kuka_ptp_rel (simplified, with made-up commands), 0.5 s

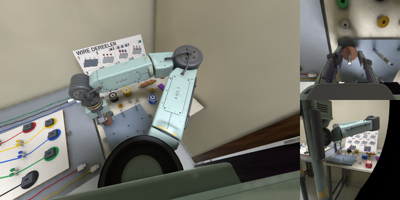R joints 38 103 -85 138 -78 84 -102, 498 171 842, -1 0 -100, 36 -93 0, 44. Torso joints 618. Base. Head -10 54. Camera 228 -12 1338, 58 -10 -81, -17 -99 0

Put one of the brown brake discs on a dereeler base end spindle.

PTP_REL {A1 -0.83, A2 -1.38, A3 -4.52, A4 0.66, A5 -4.70, A6 -1.88, A7 1.11}
GRIP(53.8)
